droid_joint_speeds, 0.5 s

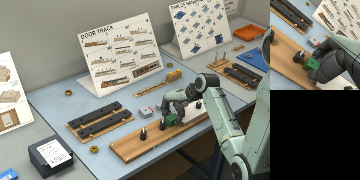R joints 13 -4 115 15 -77 -23, 529 -34 899, 0 0 -100, 98 19 0, 27, tips 20 32 149, 31 79 150, 8 78 150, -13 52 67. Torso joints 736. Base. Camera -355 666 1812, 71 -41 -57, -48 -87 4

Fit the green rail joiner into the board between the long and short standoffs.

[0.00, 0.00, 0.00, 0.00, 0.00, 0.00, 0.61, 0.000, -0.019, 0.000, 0.000, 0.018, 0.000, 0.000, 0.020, 0.001, 0.000, -0.004, 0.012, 0.000, 0.000, 0.000, 0.000]
